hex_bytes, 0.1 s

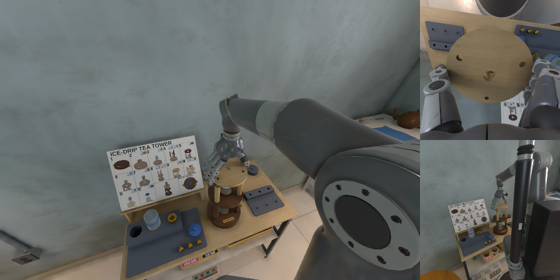R 74 476 442, -1 100 -1, -92 -1 -39, 152, tips 0 -99 172, 30 90 178, 0 96 175, -30 91 177. Base. Camera 811, 0 58 81, 100 0 0

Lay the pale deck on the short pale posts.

8017F98308137F980E000800800800800800800800800800800800800800800800
